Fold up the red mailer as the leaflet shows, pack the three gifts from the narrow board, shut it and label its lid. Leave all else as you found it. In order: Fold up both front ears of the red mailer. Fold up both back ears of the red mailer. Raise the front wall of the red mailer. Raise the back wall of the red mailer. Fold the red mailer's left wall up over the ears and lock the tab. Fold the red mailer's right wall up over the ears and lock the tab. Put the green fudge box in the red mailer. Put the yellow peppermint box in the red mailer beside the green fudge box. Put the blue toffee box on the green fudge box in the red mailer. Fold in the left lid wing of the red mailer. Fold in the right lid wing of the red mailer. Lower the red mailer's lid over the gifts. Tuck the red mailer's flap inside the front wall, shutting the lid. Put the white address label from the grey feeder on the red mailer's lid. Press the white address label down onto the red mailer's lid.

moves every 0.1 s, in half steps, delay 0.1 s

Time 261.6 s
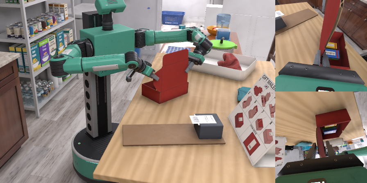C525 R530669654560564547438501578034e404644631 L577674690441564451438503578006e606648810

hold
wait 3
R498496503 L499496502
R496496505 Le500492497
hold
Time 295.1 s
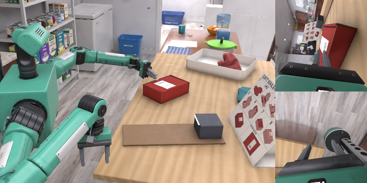C525 R468673470500600500402500479072e416654401 L534685702565521427486598515010e409661721

L508476493526500522508
L521492483530500526500
L522496482530500526504
L520498480529500525500
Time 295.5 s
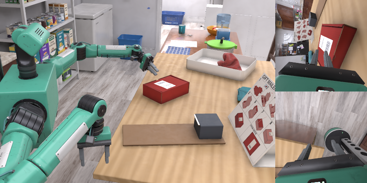C525 R468673470500600500402500479072e416654401 L536680700560544433471590533023e411654720

L519498482529500525503
L519500482530500526500
L519500482530500526504
L519500482530500526500e559456470
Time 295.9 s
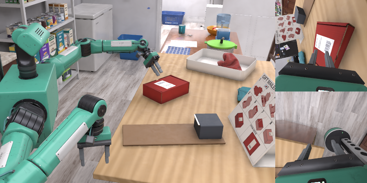C525 R468673470500600500402500479072e416654401 L541681697549567444456574550030e420646717

L519498482529500525504e563454465
L519498482529500525500e562454460
L519500482530500526504
L519500482530500526500
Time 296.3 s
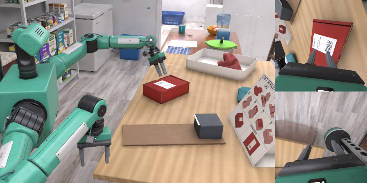C525 R468673469500600500402500479072e416654401 L545681693535585460444553564038e431637710

L521500483529500525503
L519500485529500525500
L518502484529500525504
L518506484532500525500
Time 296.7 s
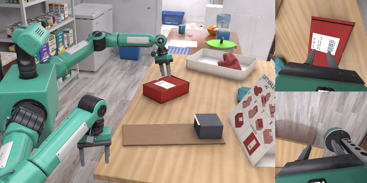C525 R468673469500600500402500479072e416654401 L550681689518596479436527572045e445630699

L517514485530500523500
L513536487522500520500
L509558492516500515500
L502546497
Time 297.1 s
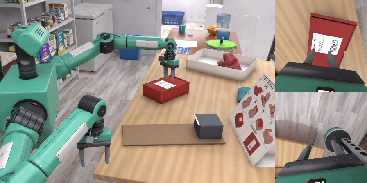C525 R468674469500600500402500479072e416654401 L553687686502600498434503575045e458628686

L500516500
L496498502
hold
L497500500
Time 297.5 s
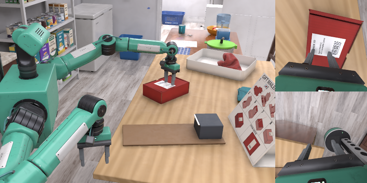C525 R468673469500600500402500479072e415654401 L554691686500600500434500575045e460631683

L496512502
L495522504
L495508504
L490496500502500501500
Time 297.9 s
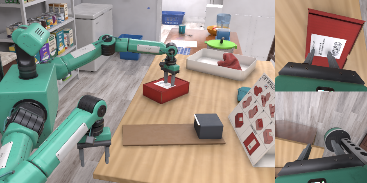C525 R468673469500600500402500479072e415654401 L554693686501600500434501575045e460632684

L469492478
L445492457
L453502466
L480514487
